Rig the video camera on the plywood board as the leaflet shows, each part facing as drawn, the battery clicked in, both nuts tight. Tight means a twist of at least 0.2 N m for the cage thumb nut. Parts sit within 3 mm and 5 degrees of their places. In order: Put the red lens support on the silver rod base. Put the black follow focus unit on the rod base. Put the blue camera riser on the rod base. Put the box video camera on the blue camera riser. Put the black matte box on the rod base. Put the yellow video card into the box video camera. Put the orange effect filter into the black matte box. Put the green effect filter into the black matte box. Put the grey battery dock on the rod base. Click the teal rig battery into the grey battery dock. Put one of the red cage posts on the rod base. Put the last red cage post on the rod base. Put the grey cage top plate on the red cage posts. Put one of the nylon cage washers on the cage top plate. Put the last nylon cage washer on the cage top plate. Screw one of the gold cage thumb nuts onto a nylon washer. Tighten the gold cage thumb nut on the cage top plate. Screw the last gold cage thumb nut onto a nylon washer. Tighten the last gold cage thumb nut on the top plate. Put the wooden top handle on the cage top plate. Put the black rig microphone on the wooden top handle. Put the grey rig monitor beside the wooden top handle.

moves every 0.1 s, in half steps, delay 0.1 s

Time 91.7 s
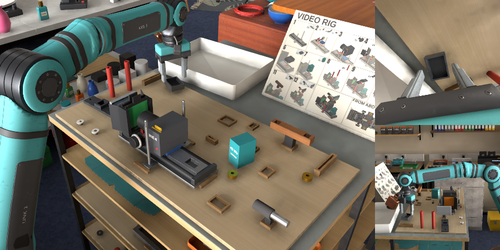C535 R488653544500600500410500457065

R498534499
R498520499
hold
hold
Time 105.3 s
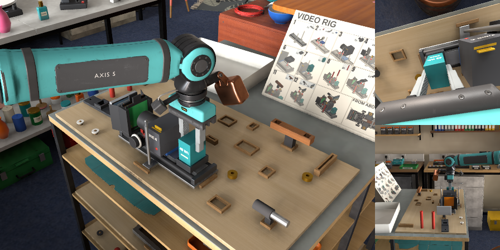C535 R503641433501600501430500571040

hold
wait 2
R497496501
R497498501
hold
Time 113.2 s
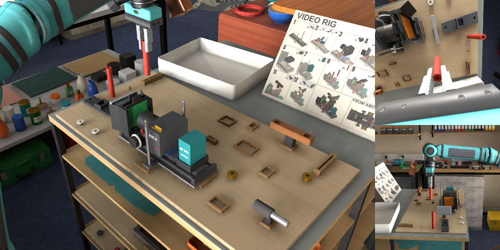C535 R473608503499600501430499571017

R582452360
R582458360
R580464364
R574472374
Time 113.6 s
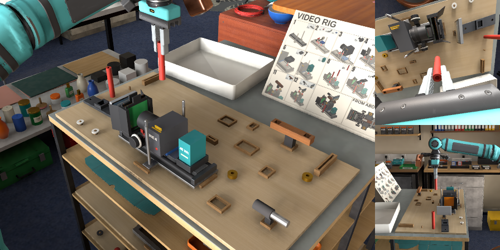C535 R486601481499600501430499571017

R567482388
R555498407
R544512426
R528524452
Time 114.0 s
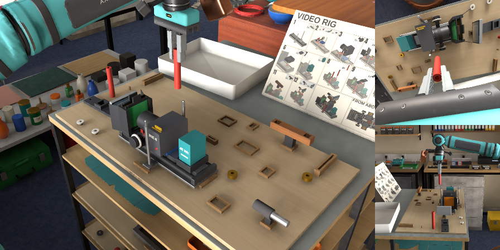C535 R495600466499600501430499571017

R513528475
R503522490
hold
hold
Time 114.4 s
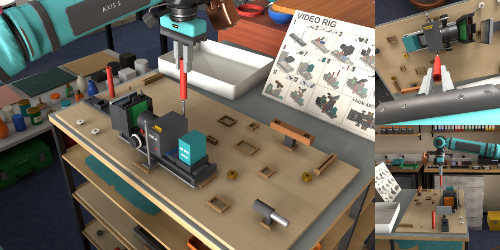C535 R498604461500600500430500571017

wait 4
R496498500
hold
hold
R496500500
R496504500501500498500
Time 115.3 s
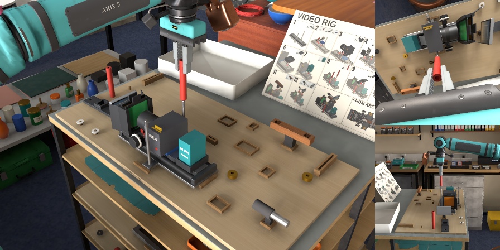C535 R498604461500600500430500571017

R496508500
R496512500
R498516499
R498524499
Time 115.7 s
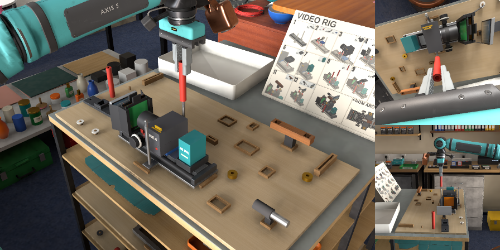C535 R497606461501600501430500571017

R498526499
R496524498
hold
hold
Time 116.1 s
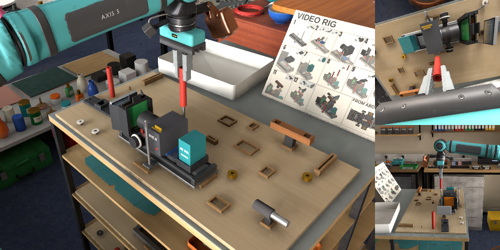C535 R497610461500600500430500571017

hold
hold
R498504499499500502500
R500506500
hold
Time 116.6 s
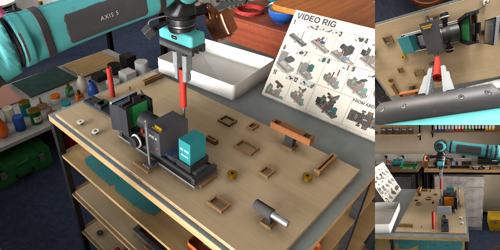C535 R497610461501600501430500571017

R501506503
R497506501
R496506500
R495506497
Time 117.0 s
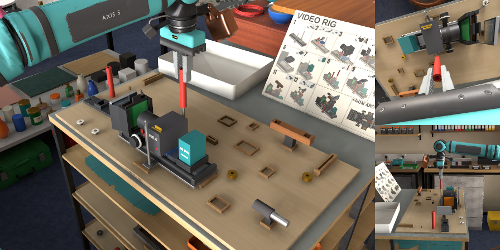C535 R498610462500600500430500571017

R496506495
R500506496
R502506496
R503506499
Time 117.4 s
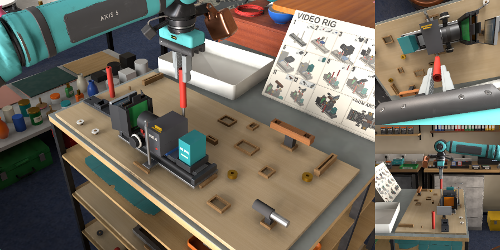C535 R497610461501600501430500571017

R502508501
R499510502
R498512499
hold
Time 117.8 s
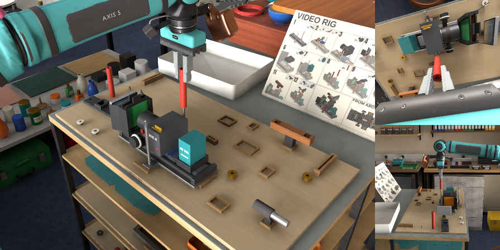C535 R498610462500600500430500571017

hold
R496500498
hold
hold
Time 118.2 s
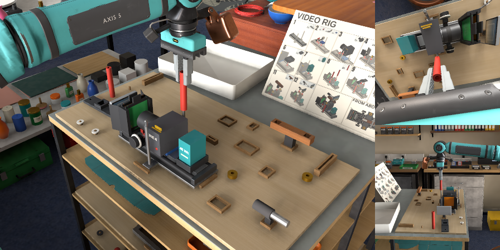C535 R498612461500600500430500571017

hold
R496498498
R496500498
R496510498
R498522499
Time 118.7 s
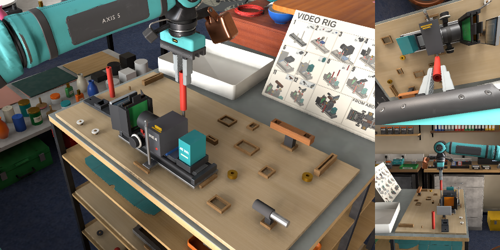C535 R497613461500600500430500571017

R498538499
R498552499
R498568499
R496578498
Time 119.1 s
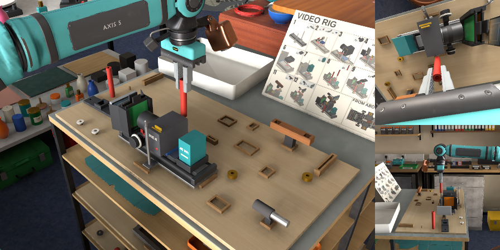C535 R498620461500600500430500571017

R496582498
R496580498
R498570499
R498558499
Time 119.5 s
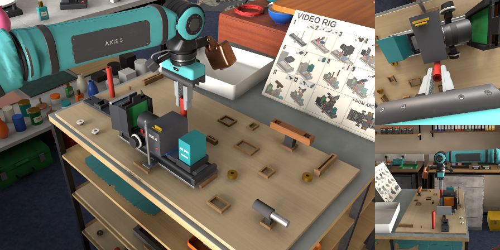C535 R498634461500600500430500571017

R498544499
R498532499
R496518498
hold
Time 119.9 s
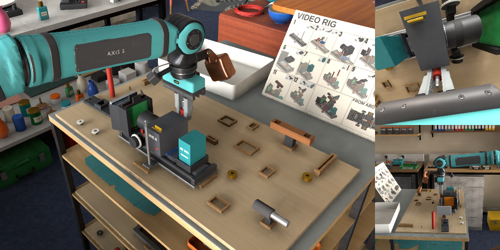C535 R498640461500600500430500571017

hold
hold
R498500499500500500510
R498500499500500500506
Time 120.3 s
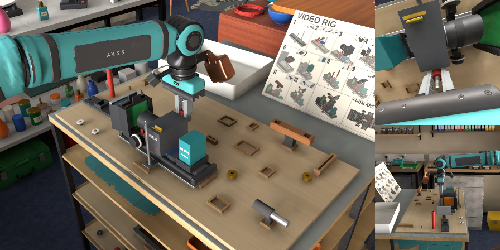C535 R497640461500600500430500571027

hold
hold
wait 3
R498474499
R498450499
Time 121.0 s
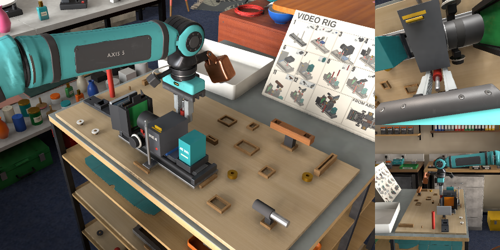C535 R498641461500600500430500571023

R497418501
R495402502
R488400510
R478410520
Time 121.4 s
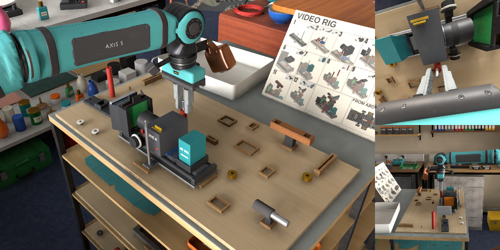C535 R497631462500600500430500571023

R460426540
R441438559500500500503
R420452582
R406464599500500500504
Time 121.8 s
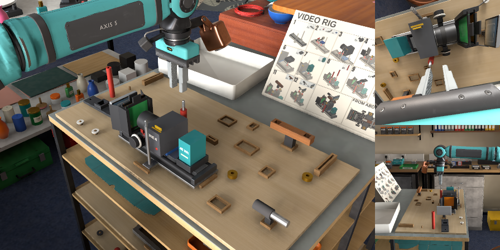C535 R493618467500600500430500571026

R395478612
R391490619500500500503
R387502621
R387510621
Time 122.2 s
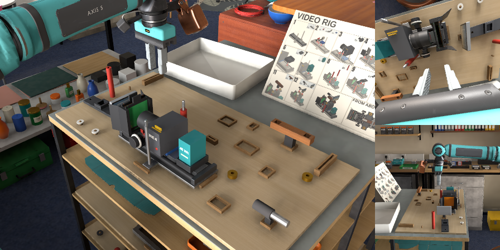C535 R478614483501600500430501571033

R388516619
R388522619
R389530618
R389536618501500503500
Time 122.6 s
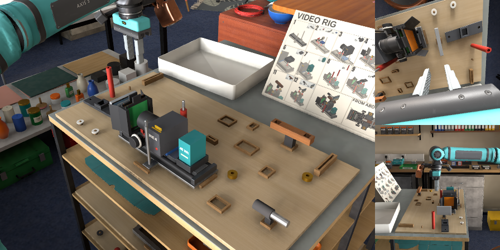C535 R461616503501600500430501571033

R395542612
R404546603
R419550588
R434552572
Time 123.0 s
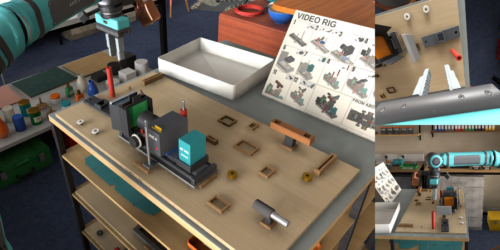C535 R444622521501600499430501571033

R455552546
R474548527
R488532510
hold
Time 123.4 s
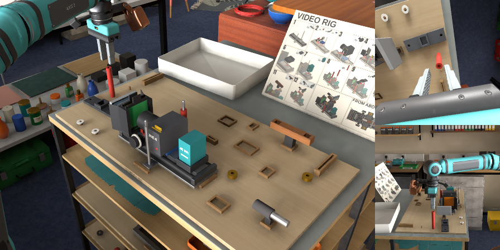C535 R435631531500600499430501571033

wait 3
R501498498
hold
R504498497
hold
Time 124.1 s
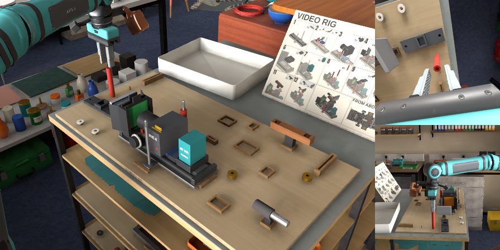C535 R435633532500600500430500571033

hold
hold
hold
R501514498
R501530498
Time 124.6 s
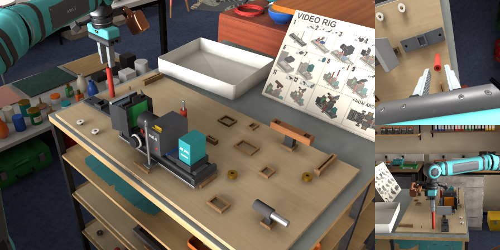C535 R435633532500600500430500571033

R501544498
R501546498
R499538497
R499530497
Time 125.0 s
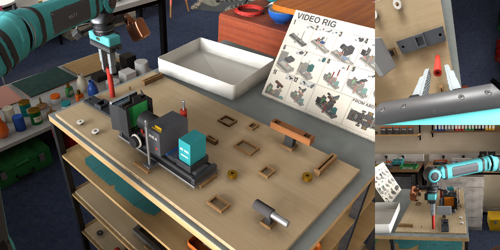C535 R435640532500600500430500571033

R499518497
hold
hold
R501498498502500501467
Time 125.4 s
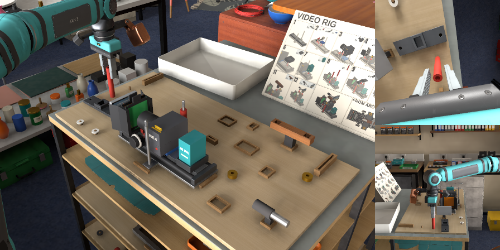C535 R435643531500600500430500571033

hold
hold
hold
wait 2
R499474497
